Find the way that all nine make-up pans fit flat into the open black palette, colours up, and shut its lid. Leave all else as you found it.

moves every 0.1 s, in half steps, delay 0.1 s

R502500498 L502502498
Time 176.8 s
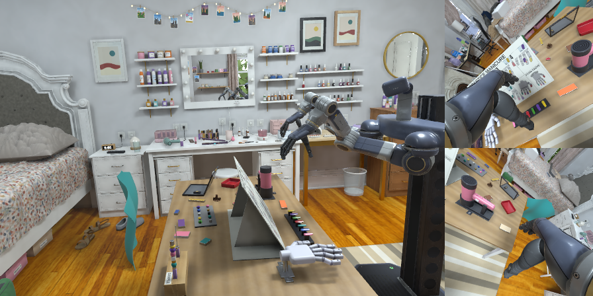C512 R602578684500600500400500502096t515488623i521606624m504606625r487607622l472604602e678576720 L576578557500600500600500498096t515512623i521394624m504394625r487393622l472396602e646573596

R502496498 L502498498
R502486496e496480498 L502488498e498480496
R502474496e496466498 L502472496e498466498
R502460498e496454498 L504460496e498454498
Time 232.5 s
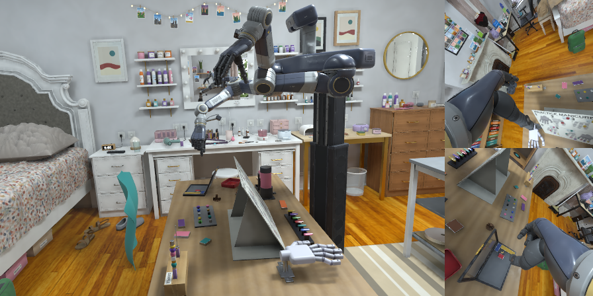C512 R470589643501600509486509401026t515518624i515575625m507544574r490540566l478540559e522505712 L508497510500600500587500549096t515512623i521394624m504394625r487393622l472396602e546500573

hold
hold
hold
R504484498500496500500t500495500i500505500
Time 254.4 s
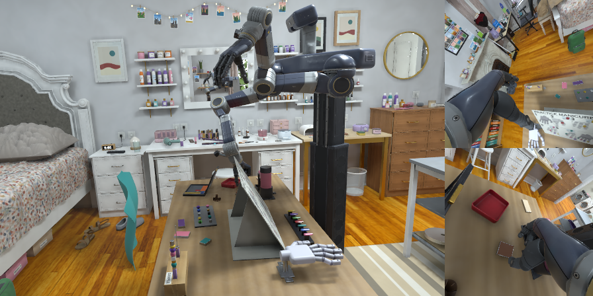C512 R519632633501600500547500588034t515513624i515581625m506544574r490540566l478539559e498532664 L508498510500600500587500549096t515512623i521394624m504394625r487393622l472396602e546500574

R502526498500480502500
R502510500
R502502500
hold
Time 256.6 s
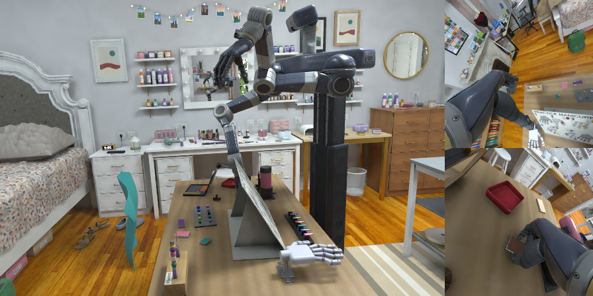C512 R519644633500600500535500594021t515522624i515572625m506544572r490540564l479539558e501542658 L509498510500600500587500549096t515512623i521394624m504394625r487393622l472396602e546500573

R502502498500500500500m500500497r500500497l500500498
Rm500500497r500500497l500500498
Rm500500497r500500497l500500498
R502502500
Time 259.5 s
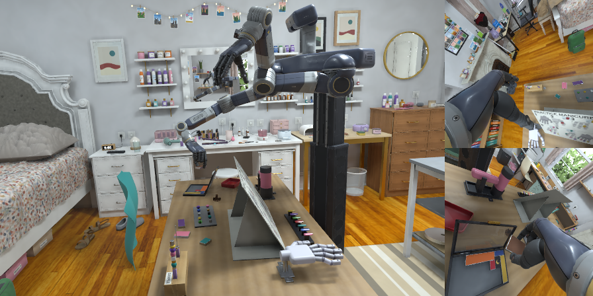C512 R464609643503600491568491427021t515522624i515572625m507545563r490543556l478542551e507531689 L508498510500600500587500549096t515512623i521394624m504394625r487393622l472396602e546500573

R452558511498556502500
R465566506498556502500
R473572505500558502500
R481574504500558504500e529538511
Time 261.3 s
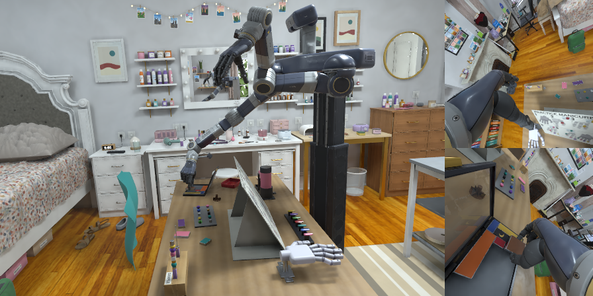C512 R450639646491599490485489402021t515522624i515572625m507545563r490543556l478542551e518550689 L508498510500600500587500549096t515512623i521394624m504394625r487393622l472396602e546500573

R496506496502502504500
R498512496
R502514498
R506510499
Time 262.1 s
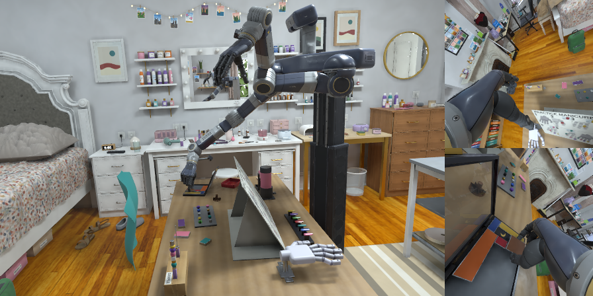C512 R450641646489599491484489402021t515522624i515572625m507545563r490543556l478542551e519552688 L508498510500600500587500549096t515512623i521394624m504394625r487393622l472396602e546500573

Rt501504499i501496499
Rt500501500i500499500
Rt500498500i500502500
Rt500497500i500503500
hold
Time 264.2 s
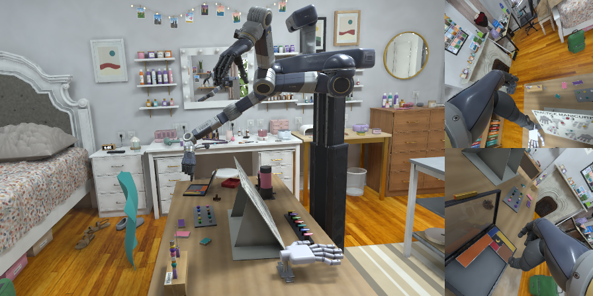C512 R453623646493599490515491402035t515512624i515581625m507544574r490540566l479539560e515541694 L508498510500600500587500549096t515512623i521394624m504394625r487393622l472396602e546500573

R573438517504444496500
R584450520504444496500
R590464521504444498500e510460531
R594476521504442498500e511462527
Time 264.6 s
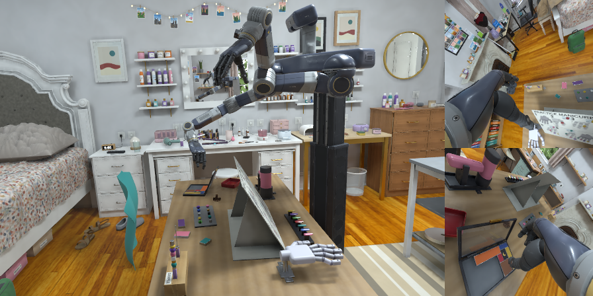C512 R468609650498600491554494416035t515512624i515581625m507544574r490540566l478539560e516531702 L508498510500600500587500549096t515512623i521394624m504394625r487393622l472396602e546500573

R596484521502442498500e511468523
R596490521502444498500e517472524
R598496522504444500500e516474522
R598500522504444500500e516476520
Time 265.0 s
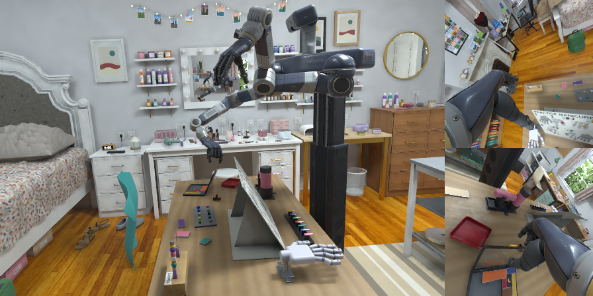C512 R488605655501600494584496446035t515512624i515581625m507544574r490540566l478539560e520524708 L508498510500600500587500549096t515512623i521394624m504394625r487393622l472396602e546500573

R598500522504444500500e514474518
R598502522504444500500e512474516
R598502522504444500500e511474513
R598502522502444502500e511476511
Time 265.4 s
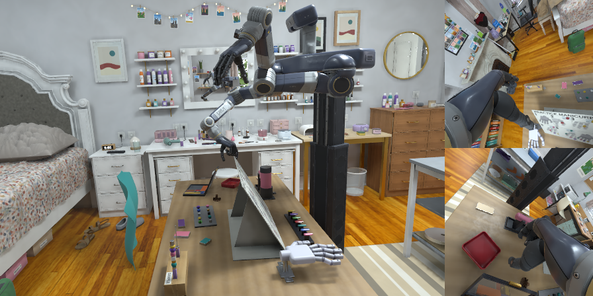C512 R509605660502600497599498485035t515512624i515581625m507544574r490540566l478539560e524519712 L508498510500600500587500549096t515512623i521394624m504394625r487393622l472396602e546500573

R596502521502446502500e507480507
R592506521502448502500e504484504
R575512517502456502500e494488497
R551518510502468500500e489498493
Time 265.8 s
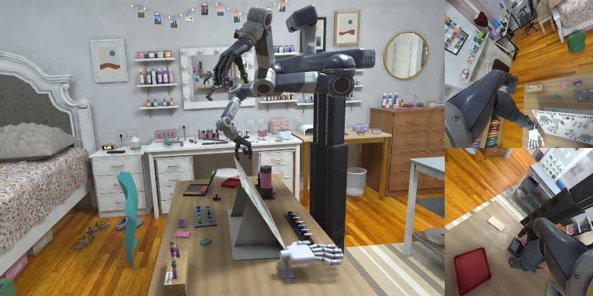C512 R530605665500600499596500526035t515512624i515581625m507544574r490540566l478539560e526516714 L508498510500600500587500549096t515512623i521394624m504394625r487393622l472396602e546500573

R530516505502480500500
hold
R504504498500498500500
hold
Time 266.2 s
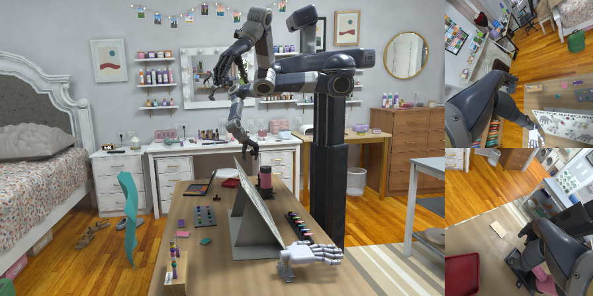C512 R537608666499600500591501542035t515512624i515581625m507544574r490540566l478539560e524516713 L508498510500600500587500549096t515512623i521394624m504394625r487393622l472396602e546500573

hold
hold
B500500499
B500500490
B500500474
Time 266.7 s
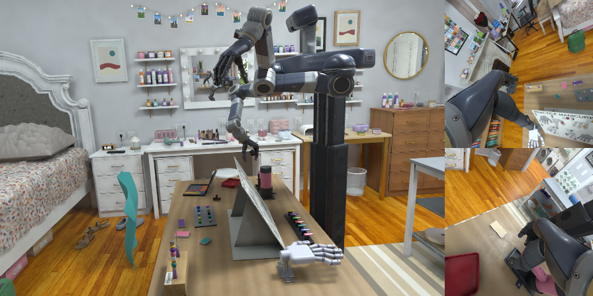C512 R537608666499600500591500542035t515512624i515581625m507544574r490540566l478539560e524517713 L508498510500600500587500549096t515512623i521394624m504394625r487393622l472396602e546500573

B500500457
B500500445
B500500439
B500500440
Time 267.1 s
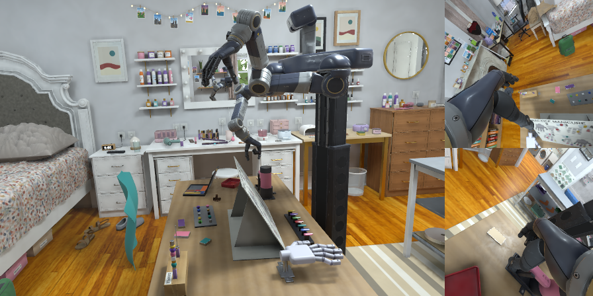C512 R545608676500600500596500529035t515512624i515581625m507544574r490540566l478539560e542517726 L494498526500600500593500537096t515512623i521394624m504394625r487393622l472396602e540500585

B500500447
B500500459
R502500496 B500500476
hold
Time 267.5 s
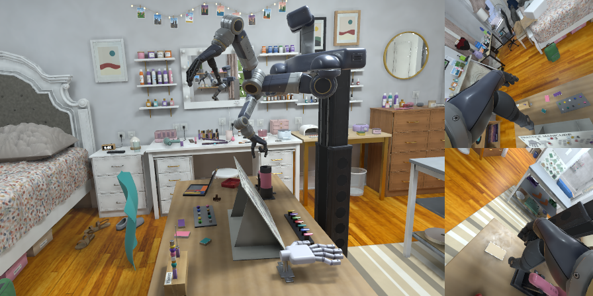C512 R553608685499600500599501516035t515512624i515581625m507544574r490540566l478539560e554517733 L483497543500600500597500524096t515512623i521394624m504394625r487393622l472396602e537500593

hold
hold
hold
hold
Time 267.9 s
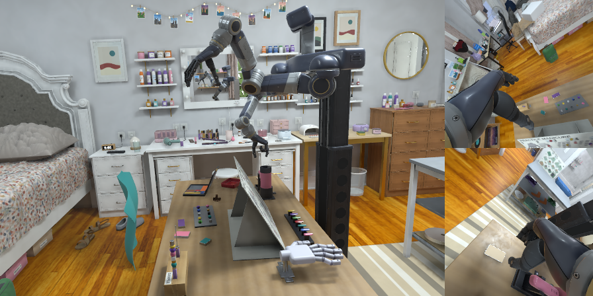C512 R554608685500600500599500514035t515512624i515581625m507544574r490540566l478539560e556517734 L482498544500600500597500522096t515512623i521394624m504394625r487393622l472396602e536500594

hold
R502508498e500502500 L504508498e498500496
R502522496e500514500 L504522496e500514496
R502536498e500528500 L502536496e498528496
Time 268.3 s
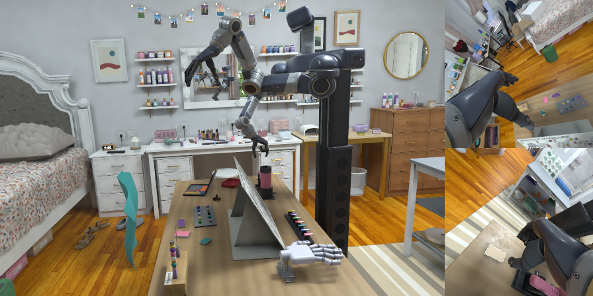C512 R554608686499600500599501514035t515512624i515581625m507544574r490540566l478539560e556517734 L482498545500600500597500522096t515512623i521394624m504394625r487393622l472396602e536501594

R502546498e498536500 L502548498e500536498
R502550500e498540500 L502550498e500540500
R502548500e500540500 L504548498e500538498
R502544498e502538500 L504546498e498536496
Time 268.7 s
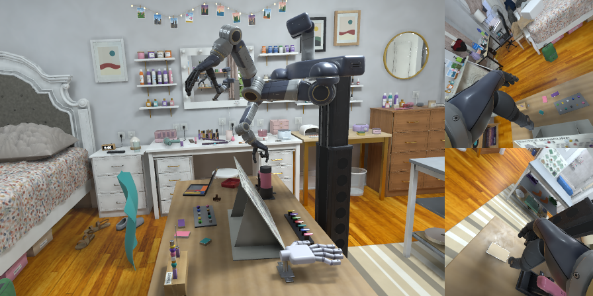C512 R554618685500600500599500515035t515512624i515581625m507544574r490540566l478539560e555526734 L482508544500600500597500522096t515512623i521394624m504394625r487393622l472396602e536510594

R502536498e500530500 L504536496e498530496
R502534498e500528502 L504534496e498526496
R502538498e500532502 L504538498e500530496
R502544498e500538502 L502546500e500536498
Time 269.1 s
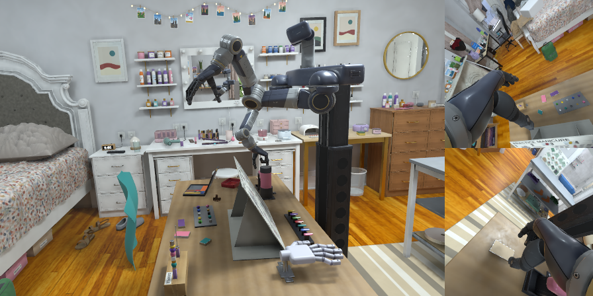C512 R554626685500600500599500514035t515512624i515581625m507544574r490540566l478539560e555534734 L482516544500600500597500522096t515512623i521394624m504394625r487393622l472396602e536518594

R502546500e502538500 L502546498e500538496
R502540500e502534502 L502538498e499532494
R502526498e502522502 L504524496e499520494
L504510496
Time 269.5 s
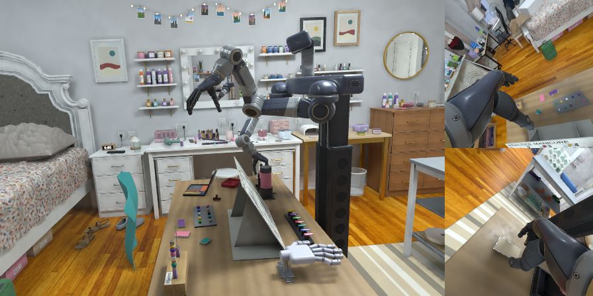C512 R554635686500600500599500514035t515512624i515581625m507544574r490540566l478539560e556544734 L482525544500600500597500522096t515512623i521394624m504394625r487393622l472396602e536527594

hold
hold
hold
hold
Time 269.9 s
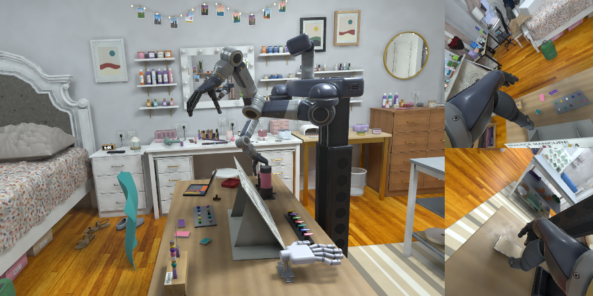C512 R554636685500600500599500514035t515512624i515581625m507544574r490540566l478539560e556545734 L482526544500600500597500522096t515512623i521394624m504394625r487393622l472396602e536528594

R500514502
R500524504
R500530504
R502530502
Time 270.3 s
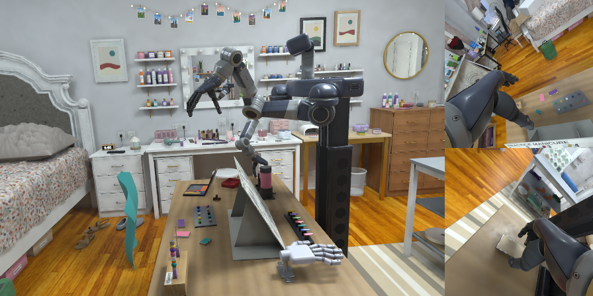C512 R554640686500600500599500514035t515512624i515581625m507544574r490540566l478539560e555546734 L482526544500600500597500522096t515512623i521394624m504394625r487393622l472396602e536529594

R502526500
R502520498
R500512498500500500500
hold
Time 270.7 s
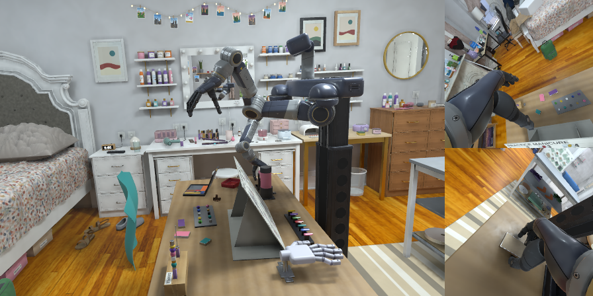C512 R554644686500600500599500514035t515512624i515581625m507544574r490540566l478539560e555550733 L482526544500600500597500522096t515512623i521394624m504394625r487393622l472396602e536529594

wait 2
Rt500509500i500491500
Rt500512500i500488500
Rt500512500i500488500
Rt500502500i500498500
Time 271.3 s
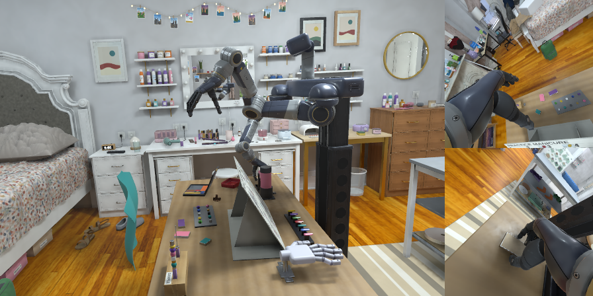C512 R554644686500600500599500515025t515519624i515575625m507544574r490540566l478539560e555550733 L482526544500600500597500522096t515512623i521394624m504394625r487393622l472396602e536529594

Rt501505499i501494499m500500497r500500498l501501498
Rt501506499i501493499r500500497
Rt501508499i501491499m500500497r500500497l501500497
Rt500508499m500500497r500500497l501500497
Ri501491498m500500497r500500497
